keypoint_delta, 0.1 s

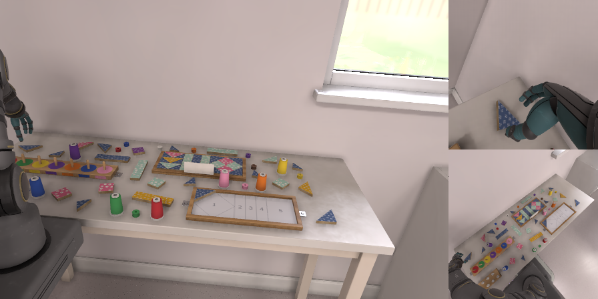R -682 505 1003, 0 100 0, -16 0 99, 50, tips 13 8 105, 20 70 105, 5 71 105. Base. Camera 567, 3 46 89, 100 -7 0

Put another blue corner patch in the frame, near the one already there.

R500519500500500496499500505t500501499i500500500m500500500 B500500500
